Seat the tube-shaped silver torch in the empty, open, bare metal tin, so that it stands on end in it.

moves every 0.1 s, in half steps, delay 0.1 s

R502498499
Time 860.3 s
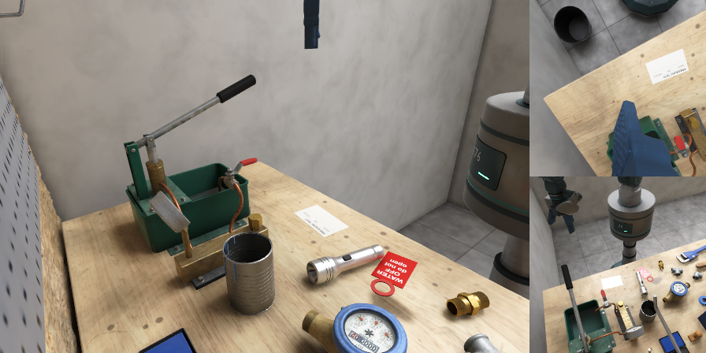C525 R528515457500600501483501402090e612414430

R501500497
R498508492501498502500
R492524482502496504500
R484542467501494506500
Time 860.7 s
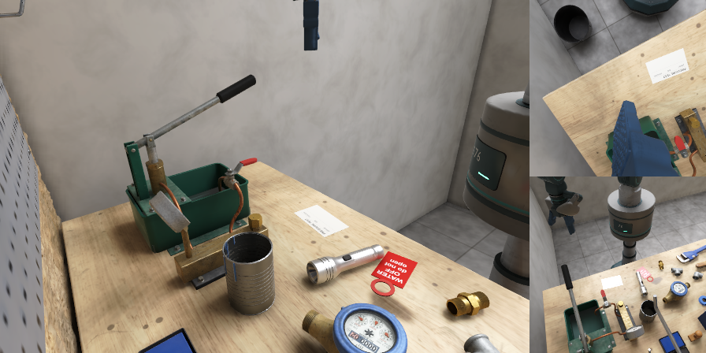C525 R527516457500600501483501401090e612414430

R479560454502492508500
R477578442504490511500
R478590430503486514500
R482598417501484515500
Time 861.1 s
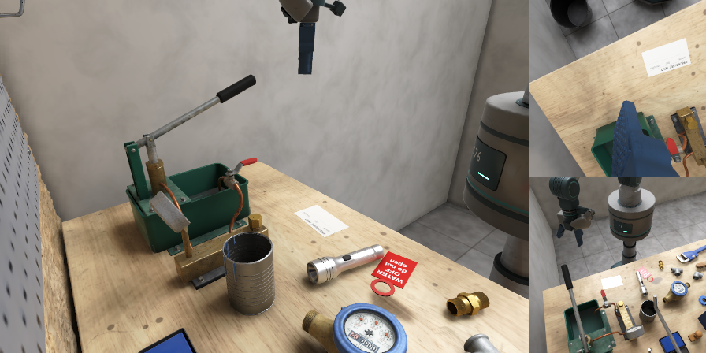C525 R522531446493600503490502401090e607416428

R487604407502484517500
R496608397502482520500
R508608390500480521500
R522606387500478521500
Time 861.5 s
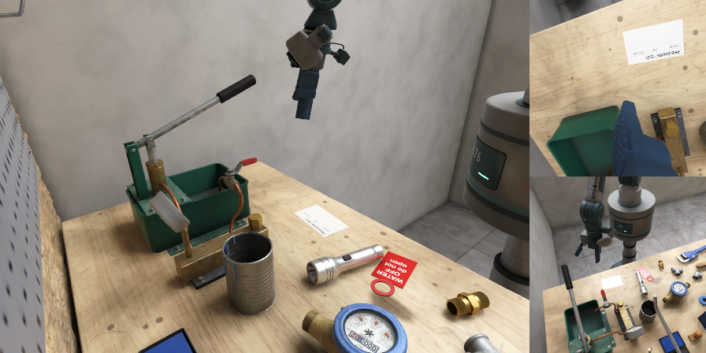C525 R519554426481598503503503400090e599421421

R536598387498478522500
R548588387495478521500
R558578393495480521500
R565568403494480519500
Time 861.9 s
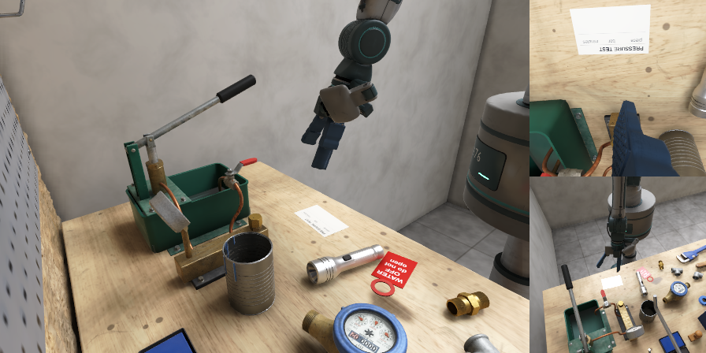C525 R528576400466594496520503402090e590428408

R570554407494480517500
R573540417491480516500
R570530432490484515500
R566522446491486512500
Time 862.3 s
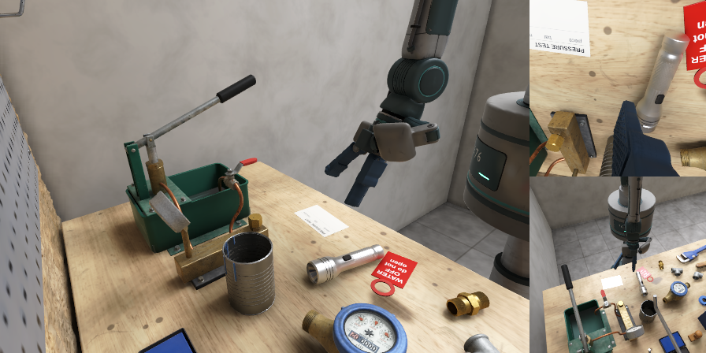C525 R541585384457589488531502405090e587433398

R557514458492486511500
R546508468493490508500
R536504478496492505500
R523502487
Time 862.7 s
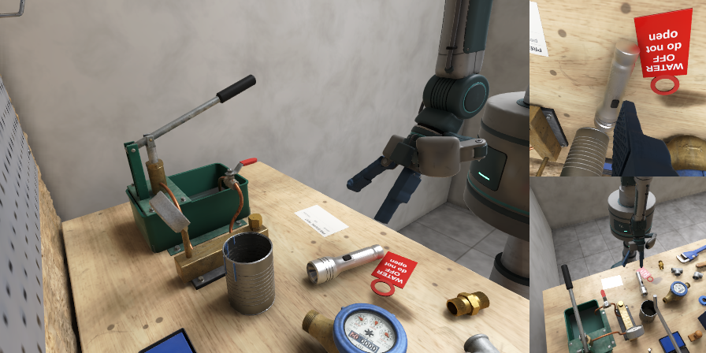C525 R551588375452585480539501408090e585437390

R511500496498498501500
hold
hold
hold
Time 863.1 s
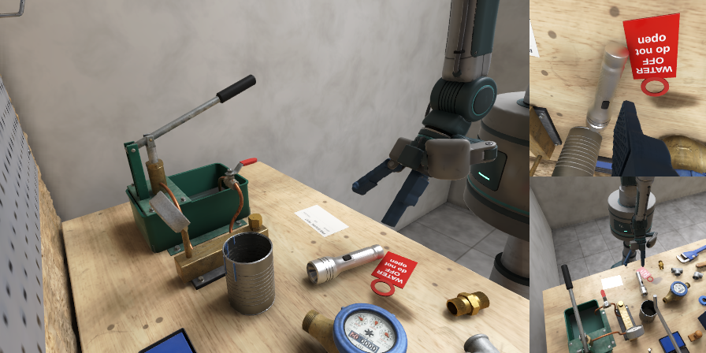C525 R553589374452585479540500408090e585439388

hold
hold
R504496503
R504494503
R504494503
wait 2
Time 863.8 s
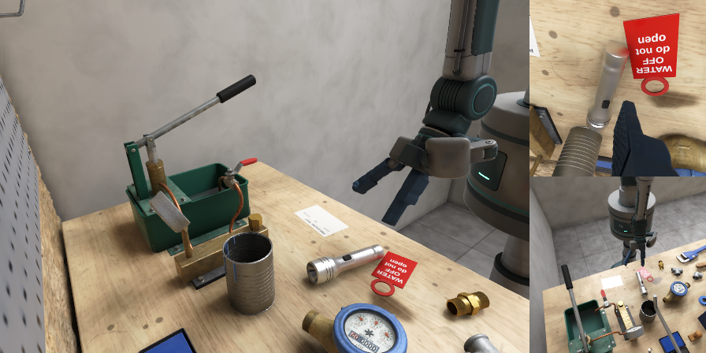C525 R554588374452585479540500408090e585438388

R499516498499500503463
R494538494
R486558492498498505500
R482568492496498509500
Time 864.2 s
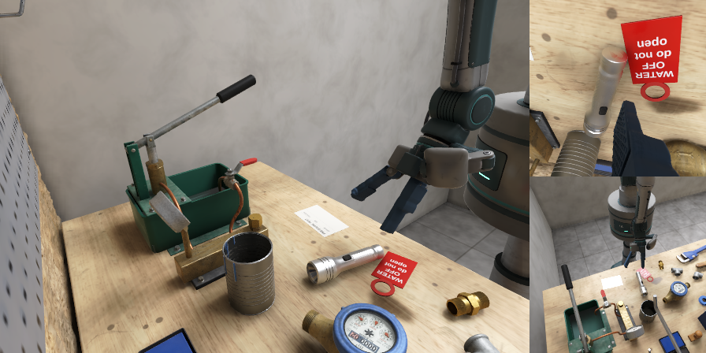C525 R552594373451584479540500408086e582442386

R484564493
R486552496497500504500
R489536497
R494526501500500500485
